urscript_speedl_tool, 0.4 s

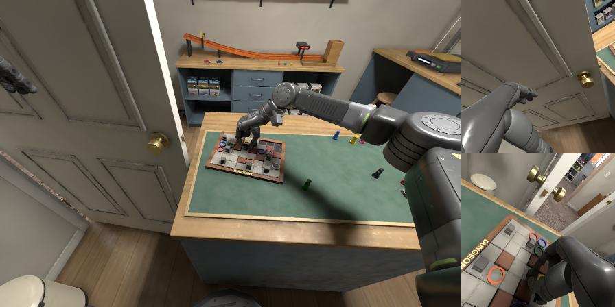R 62 421 478, -1 100 -3, -96 0 27, 8, tips 15 31 124, 16 62 125, 7 45 63, -11 42 56, -22 41 51. L -372 141 257, 0 100 0, 14 0 -99, 96, tips 15 12 123, 21 -106 124, 4 -106 125, -13 -107 122, -28 -104 102. Base. Camera 1331, 1 70 71, 100 -1 0

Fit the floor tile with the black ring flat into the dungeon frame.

speedl(in_tool([0.012, -0.131, -0.083, -0.01, -0.02, 0.32]), a=5) # right
rq_move(230) # right
set_thumb([0.000, 0.000, 0.000]) # right
set_index([0.002, 0.005, 0.000]) # right
set_middle([-0.002, -0.002, 0.021]) # right
set_ring([0.003, -0.008, 0.015]) # right
set_little([0.001, -0.005, 0.012]) # right
speedl(in_tool([-0.001, 0.000, 0.000, 0.00, 0.00, 0.00]), a=5) # left
rq_move(0) # left
set_thumb([0.000, 0.000, 0.000]) # left
set_index([0.000, 0.000, 0.000]) # left
set_middle([0.000, 0.000, 0.000]) # left
set_ring([0.000, 0.000, 0.000]) # left
set_little([0.000, 0.000, 0.000]) # left
set_base([0.000, 0.000, 0.000])
